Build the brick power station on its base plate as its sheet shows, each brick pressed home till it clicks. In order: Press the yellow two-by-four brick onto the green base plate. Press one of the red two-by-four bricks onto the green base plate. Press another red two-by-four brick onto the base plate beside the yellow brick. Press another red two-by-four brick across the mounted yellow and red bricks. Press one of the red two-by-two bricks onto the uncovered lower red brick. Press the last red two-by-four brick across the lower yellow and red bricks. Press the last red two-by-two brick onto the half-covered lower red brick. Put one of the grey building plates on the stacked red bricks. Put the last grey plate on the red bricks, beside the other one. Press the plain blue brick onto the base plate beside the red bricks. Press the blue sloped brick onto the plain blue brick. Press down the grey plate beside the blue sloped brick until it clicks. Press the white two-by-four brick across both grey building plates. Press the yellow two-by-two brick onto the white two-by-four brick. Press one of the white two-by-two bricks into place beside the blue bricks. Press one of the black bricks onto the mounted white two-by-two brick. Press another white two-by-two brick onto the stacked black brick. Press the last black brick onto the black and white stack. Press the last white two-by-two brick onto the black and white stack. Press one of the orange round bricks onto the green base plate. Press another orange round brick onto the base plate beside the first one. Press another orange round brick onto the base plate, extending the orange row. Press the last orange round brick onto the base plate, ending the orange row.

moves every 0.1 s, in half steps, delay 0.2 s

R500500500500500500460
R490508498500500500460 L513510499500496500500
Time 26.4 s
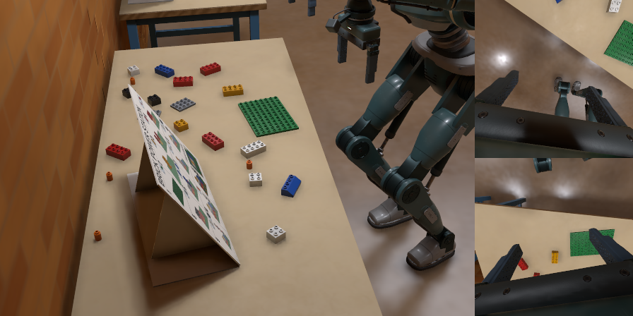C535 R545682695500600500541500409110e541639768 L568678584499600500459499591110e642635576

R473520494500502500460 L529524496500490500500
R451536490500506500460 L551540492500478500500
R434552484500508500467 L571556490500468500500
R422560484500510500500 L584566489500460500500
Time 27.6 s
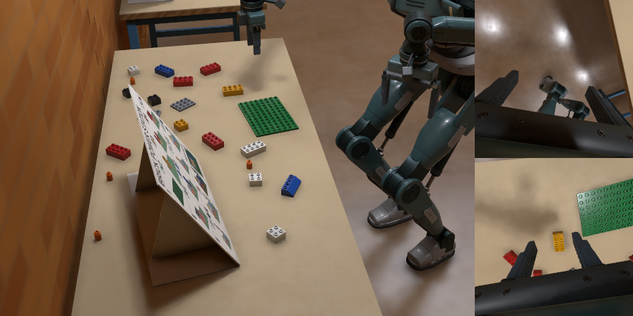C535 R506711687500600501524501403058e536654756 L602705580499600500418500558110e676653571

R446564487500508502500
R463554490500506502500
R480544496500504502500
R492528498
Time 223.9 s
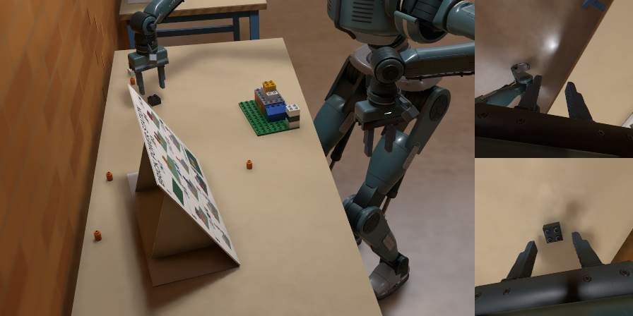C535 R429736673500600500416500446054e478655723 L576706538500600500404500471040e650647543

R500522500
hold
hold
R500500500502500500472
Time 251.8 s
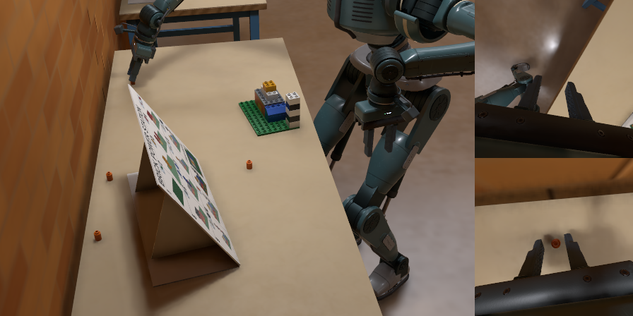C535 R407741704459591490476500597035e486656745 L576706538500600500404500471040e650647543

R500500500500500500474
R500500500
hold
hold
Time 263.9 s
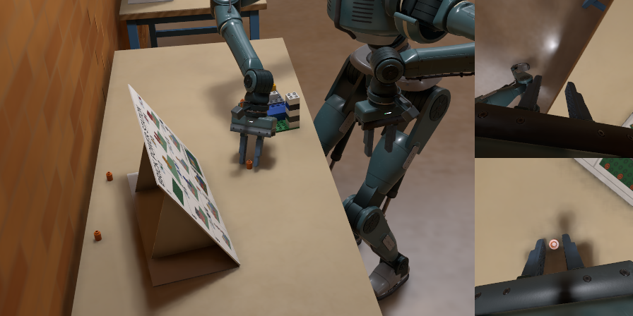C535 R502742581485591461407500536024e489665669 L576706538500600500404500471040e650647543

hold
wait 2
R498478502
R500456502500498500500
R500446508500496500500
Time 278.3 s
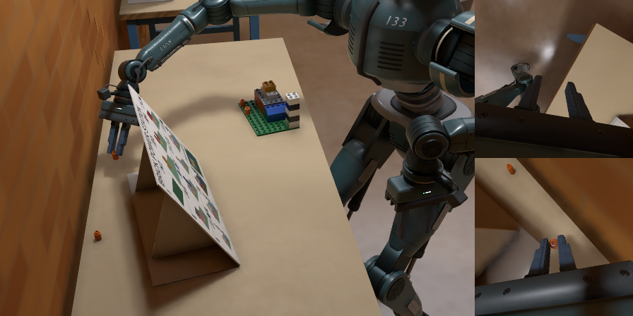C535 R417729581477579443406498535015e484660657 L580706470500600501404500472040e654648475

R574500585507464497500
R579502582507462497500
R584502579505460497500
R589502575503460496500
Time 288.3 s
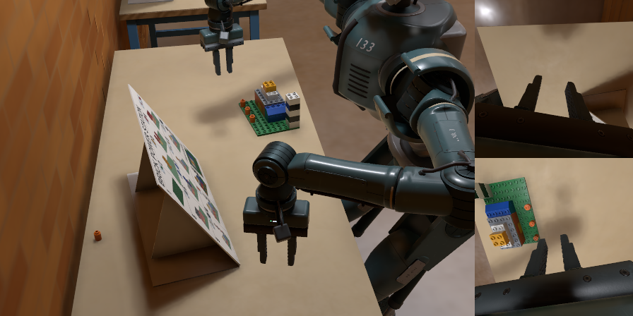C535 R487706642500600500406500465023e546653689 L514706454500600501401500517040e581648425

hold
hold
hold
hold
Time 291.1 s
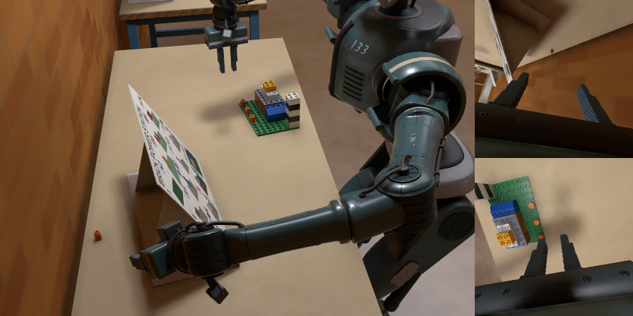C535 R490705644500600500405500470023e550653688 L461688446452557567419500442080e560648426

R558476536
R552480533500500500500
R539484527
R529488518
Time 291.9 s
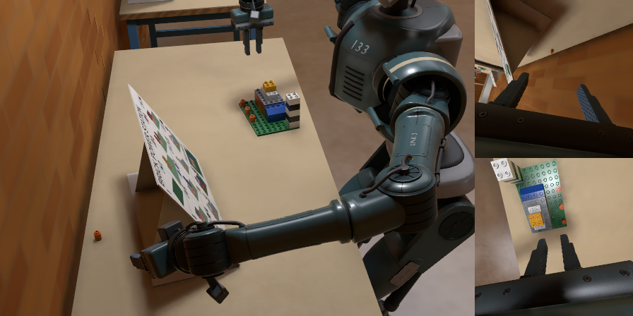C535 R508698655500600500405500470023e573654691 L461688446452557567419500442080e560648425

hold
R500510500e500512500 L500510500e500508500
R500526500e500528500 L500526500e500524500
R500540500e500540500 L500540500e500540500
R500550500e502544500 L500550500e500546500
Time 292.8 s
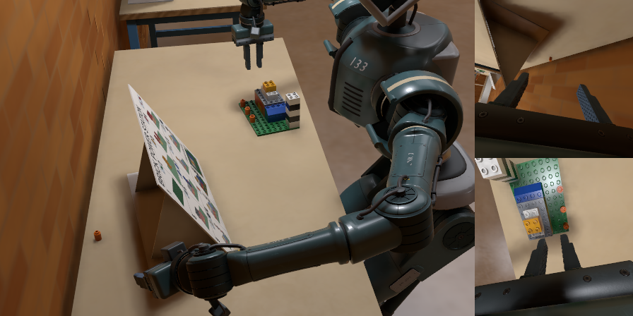C535 R508711655500600500405500470023e573664691 L461700446452557567419500442080e560658426

R500516500e498530500 L500516500e500524500
hold
hold
hold
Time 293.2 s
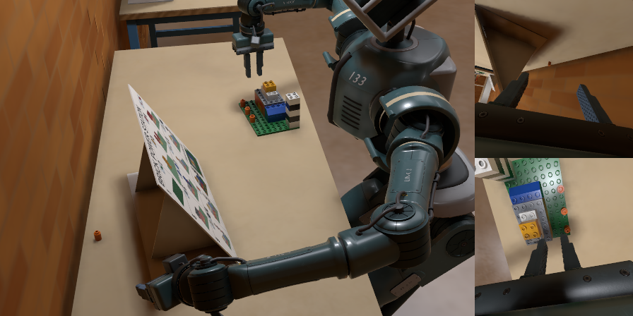C535 R508716655500600500405500470023e573672691 L461706445452557567419500442080e560666426

hold
hold
B498502494
B493508482
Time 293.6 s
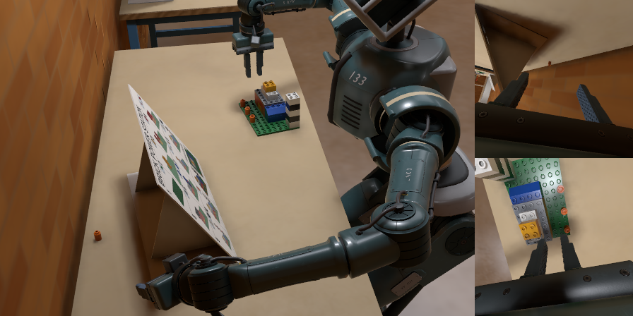C535 R508716655500600500405500470023e573672691 L461706446452557567419500442080e560666426

B488515468
B483522454
B480528443
B477532435
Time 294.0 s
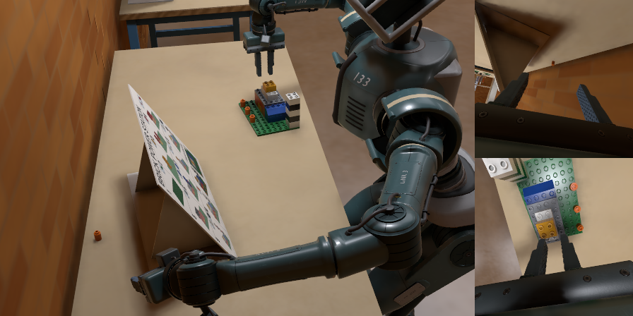C535 R519716657500600500403500476023e582672689 L458706451457557570415500448080e556666424

B476535429
B475536427
B476535428
B477532433
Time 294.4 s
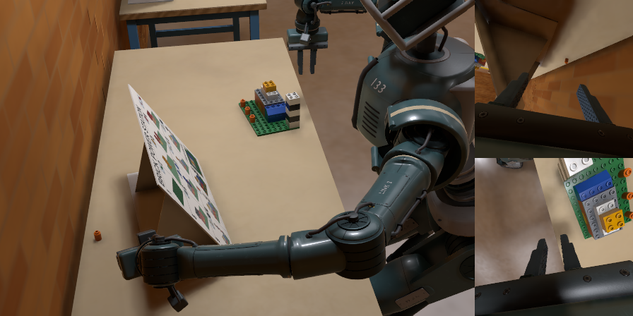C535 R546716656500600500400500494023e618672675 L451705463470557576407500463080e542666420

B480528441
B483523450
B487518462
B492511477
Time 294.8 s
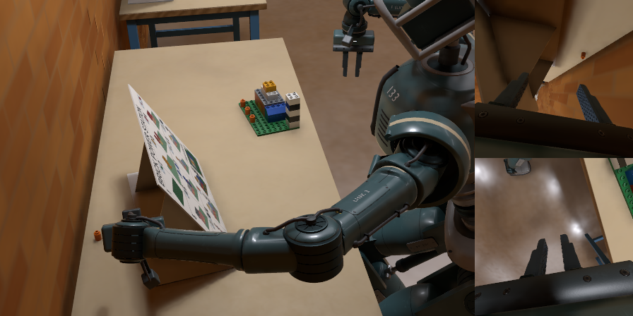C535 R581716648500600500401500516023e652672654 L445705481487557581401500485080e526666419

hold
hold
hold
hold
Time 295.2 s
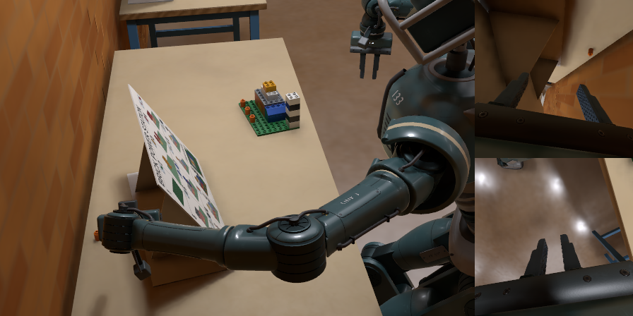C535 R589716645500600500402500521023e663672644 L444706486492557582400500490080e519666420

hold
hold
L485508513500496500465
L469518530500492500500
L451530549498484500500
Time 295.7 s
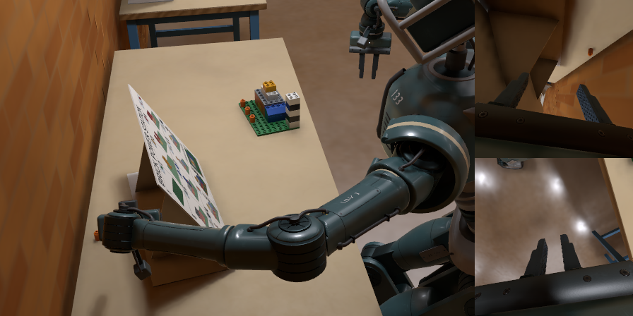C535 R589716645500600500402500521023e663672644 L444706486492557582400500490080e520666420

L439538559498478500500
L432542564500474500500
L429544565500472502500
L429548565500472502500
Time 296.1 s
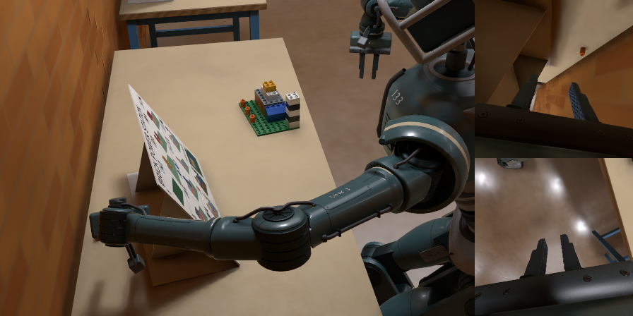C535 R589716645500600500402500521023e663672644 L434711496484558580402500480047e513667428

L434550562500472500500
L445550550502476500500e472522566
L457548538502482502500
L473546521500488502500
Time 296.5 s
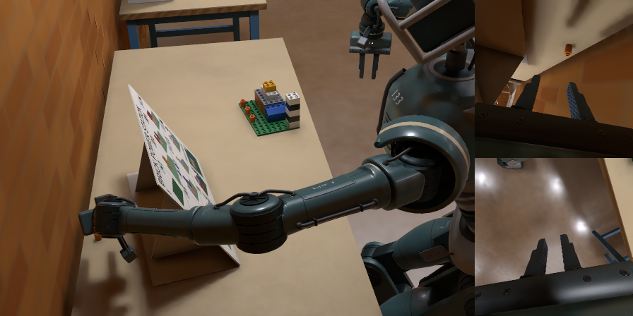C535 R589716645500600500402500521023e663672644 L421720508470558576407500463045e505672443

L488538510500492502500
L495522503
hold
L500500500
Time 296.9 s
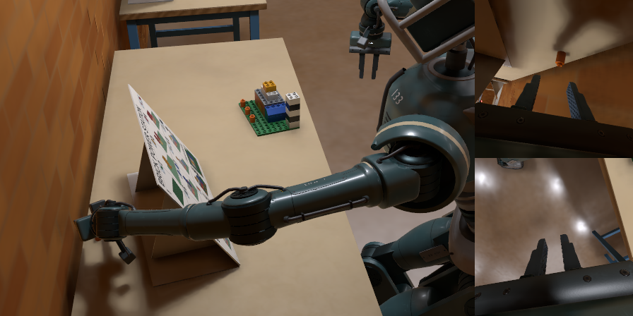C535 R589716645500600500402500521023e663672644 L413731515461557572412500452045e502677451

hold
L500502500500500500490
L495516505
L492532509500500498500
L494542507
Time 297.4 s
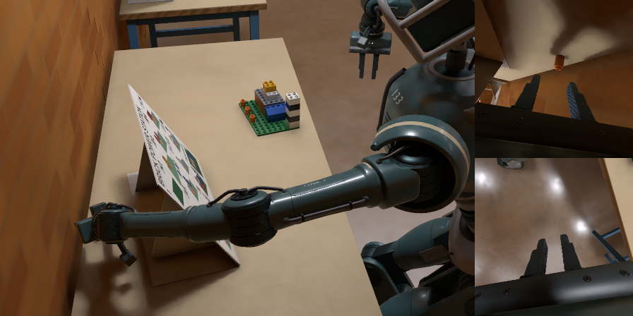C535 R589716645500600500402500521023e663672644 L413732515460557572413500451045e502678452

L498540502
L500526500
hold
hold
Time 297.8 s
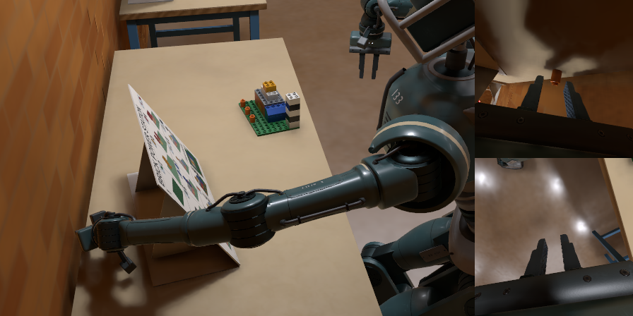C535 R589716645500600500402500521023e663672644 L412740517461558572413500451035e501684457

L500500500500500500474
hold
hold
hold
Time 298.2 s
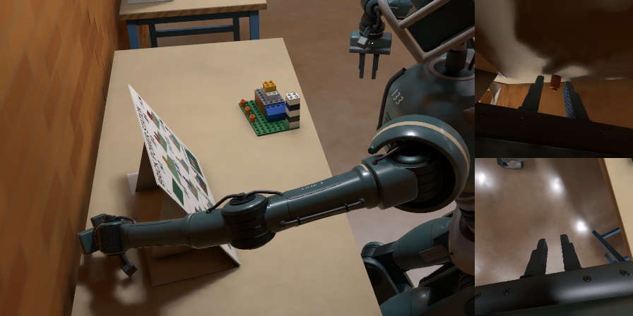C535 R589716645500600500402500521023e663672644 L412741517460557572413500451028e501685458

hold
hold
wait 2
L500476500
L500448500
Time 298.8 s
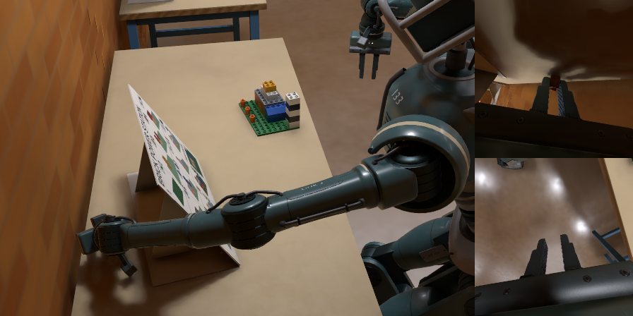C535 R589716645500600500402500521023e663672644 L412741517460557572413500451015e501685458

L498420498
L500404500500504500500
L502392502
L502392502500504500500
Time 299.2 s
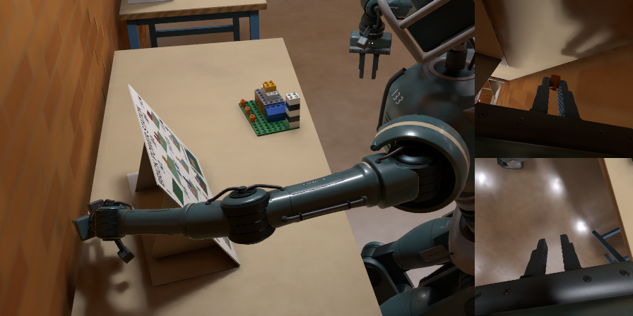C535 R589716645500600500402500521023e663672644 L412728517460557572413500451015e501678454

L503388505498506500500e505440497
L503390505498506500500e505438505
L505390507500506500500
L506390509
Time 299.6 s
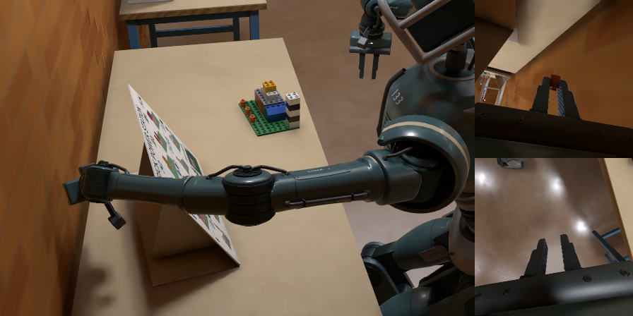C535 R589716645500600500402500521023e663672644 L413704517463558573411500455015e502665451

L510392512500504500500
L511394515500506500500
L515402517500506500500
L518412520498506500500
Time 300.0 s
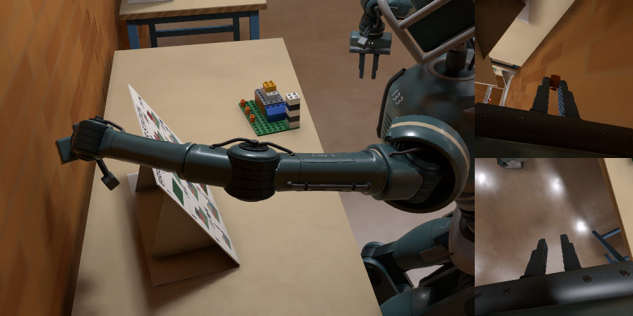C535 R589716645500600500402500521023e663672644 L414680519466558574409500458015e503654453

L519430524
L523448527500502500500
L530468535500504500500
L536482542502504500500e512474492
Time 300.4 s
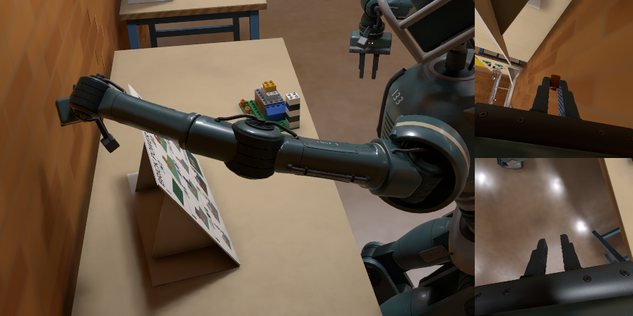C535 R589716645500600500402500521023e663672644 L418664523468558575408500461015e505646458

L551492558502504500500
L565496571500506500500
L573500580500506500500
L574500585500506500500
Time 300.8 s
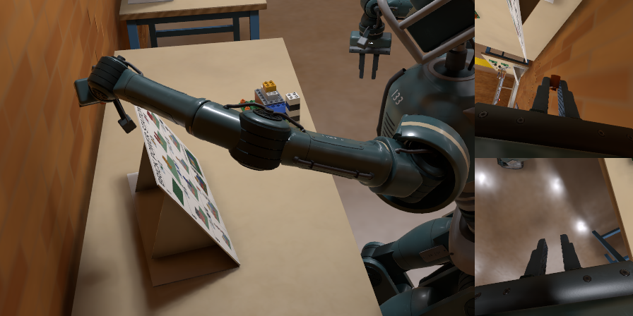C535 R589716645500600500402500521023e663672644 L426659533470558576407500464015e507640456

L575500583500508498500
L575500583500508498500
L575500583500508500500e512468531
L575500583500508500500
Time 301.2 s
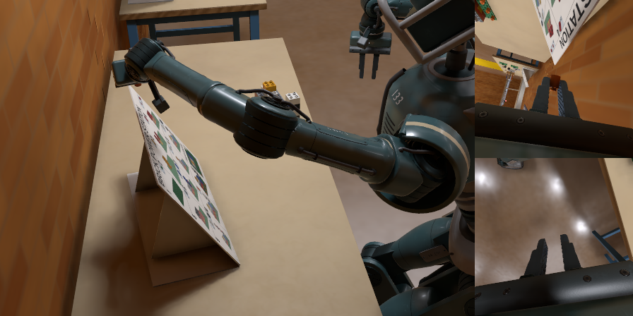C535 R589716645500600500402500521023e663672644 L444659553475558577405501469015e510635457

L575498583500506500500
L573500582500506500500
L573500582500506500500
L575498583500508500500
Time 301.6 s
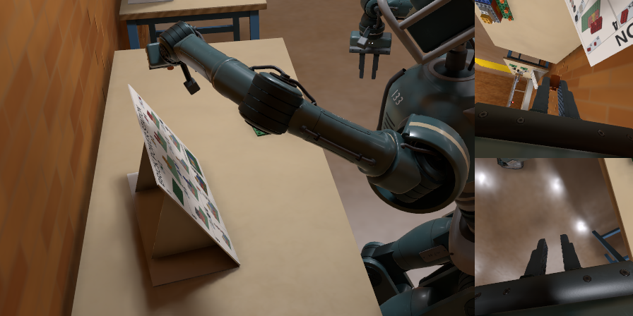C535 R589716645500600500402500521023e663672644 L460659571479558578404500473015e512628464

L577498583500508500500
L575500583502506500500
L573500582502506500500
L573500582500506500500e527482567
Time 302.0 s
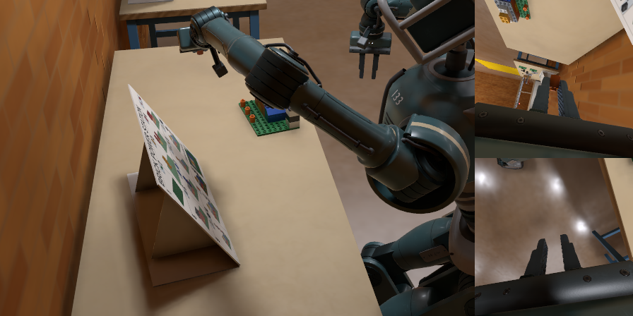C535 R589716645500600500402500521023e663672644 L477659589483559579402500479015e515624476

L570500578500506500500e529484567
L565500571502506500500e528490561
L553504560502506498500
L541510547
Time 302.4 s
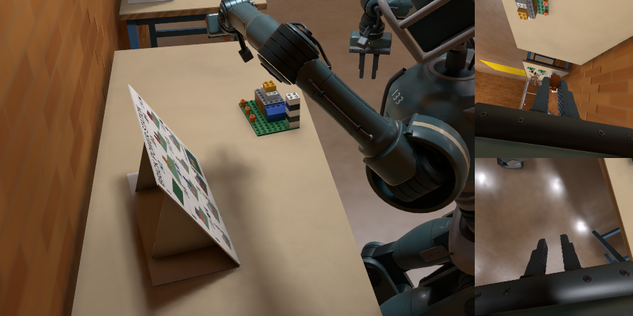C535 R589716645500600500402500521023e663672644 L490659604486559580402500482015e521620490

L532524535500502500500
L529540528500504500500
L525562526500504500500
L522582523502504500500
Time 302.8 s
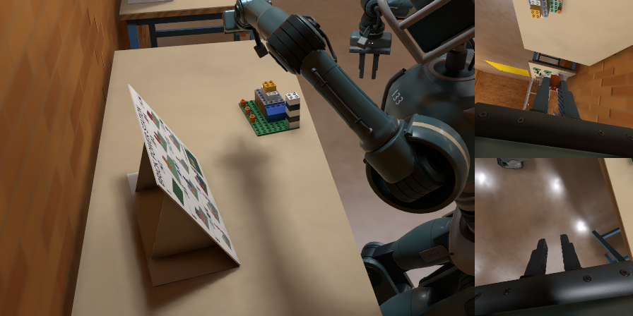C535 R589716645500600500402500521023e663672644 L501663616488558580401500485015e525620500

L519594518502506500500
L516602513500506500500
L514606511500506500500
L512610511500506500500
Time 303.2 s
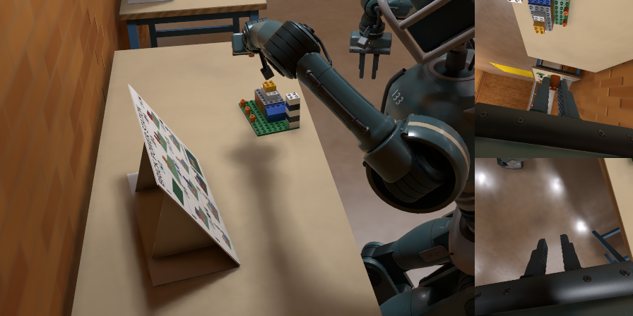C535 R589716645500600500402500521023e663672644 L505681621492558581401501489015e523625506

L509608508502506500500
L505608503502504500500
L505610503500504500500
L505608503500504500500
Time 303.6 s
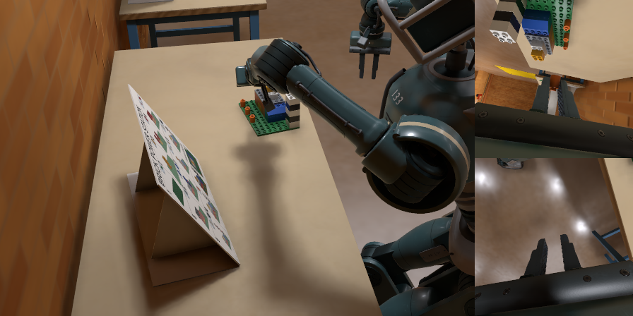C535 R589716645500600500402500521023e663672644 L507705623495557582400501494015e519637512

L504598501500504500500
L502584498500504500500
L502564500
L500546500
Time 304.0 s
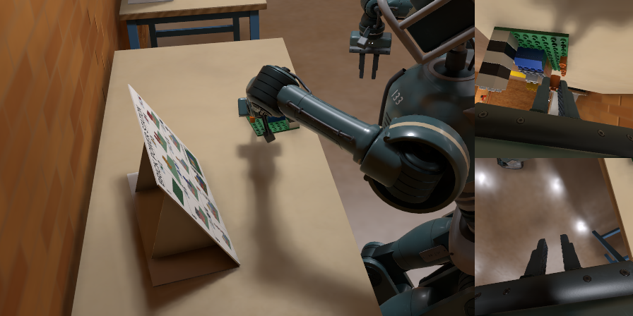C535 R589716645500600500402500521023e663672644 L508727624498557582400501497015e516652517

L500524500
L500506500
hold
hold
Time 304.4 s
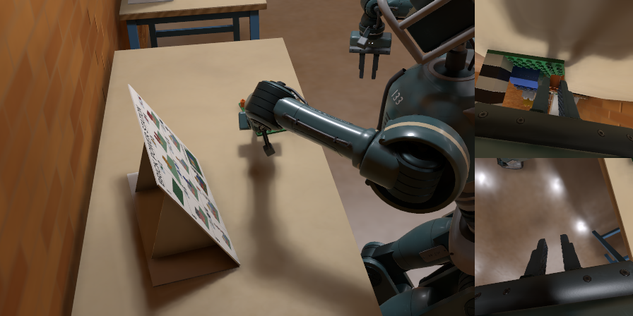C535 R589716645500600500402500521023e663672644 L508736624498557582400501497015e514661518

L496504507
L491508512
L494510509
L498508502
L500506500
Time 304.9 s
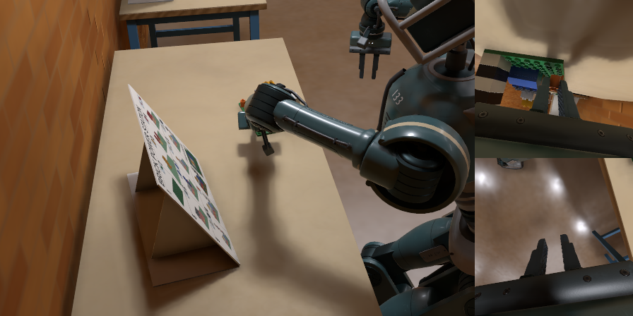C535 R589716645500600500402500521023e663672644 L507737625498557582400501497015e514664518

L500508500
L500514502
L499516504
L501512504
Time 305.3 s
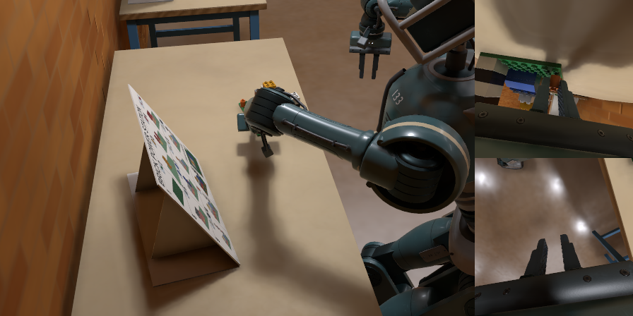C535 R589716645500600500402500521023e663672644 L507738625498557582400501497015e514666519

L502506502
L500502498
L500498498
L500498498
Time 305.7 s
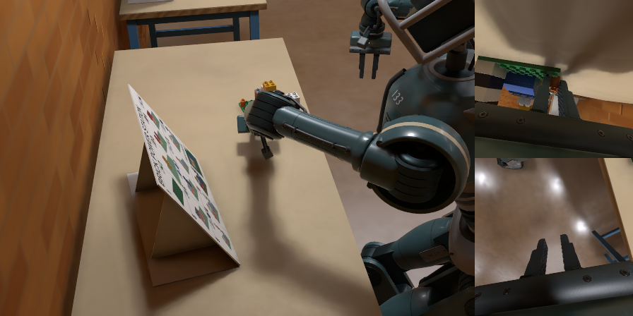C535 R589716645500600500402500521023e663672644 L507740626498557582400500497015e514667519

hold
hold
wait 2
L500496500
hold
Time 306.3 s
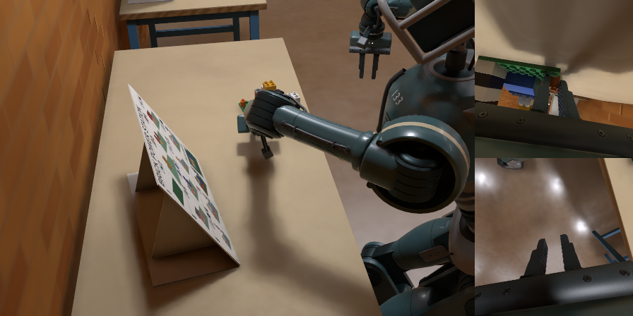C535 R589716645500600500402500521023e663672644 L507740626498558582400501497015e514667519

hold
hold
L498496498
L498494498
L500492500
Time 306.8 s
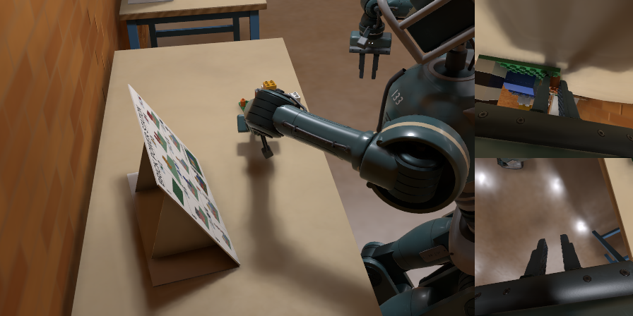C535 R589716645500600500402500521023e663672644 L507739626498557582400501497015e514667519

L500492500
L500494500
hold
hold
